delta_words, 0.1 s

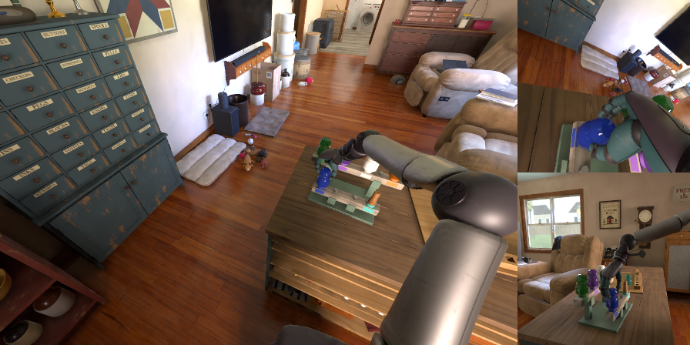R 271 573 600, 3 100 -1, -57 2 82, 44, tips 16 16 125, 23 74 126, 6 75 126, -10 40 66, -21 39 59. Base. Camera 735, 0 69 72, 100 0 0

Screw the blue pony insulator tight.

R right 3 up 2 away 1 ccw 7 tipleft 1 close 16t500511498i500495499m500495498r500500500l500500500 B500500500
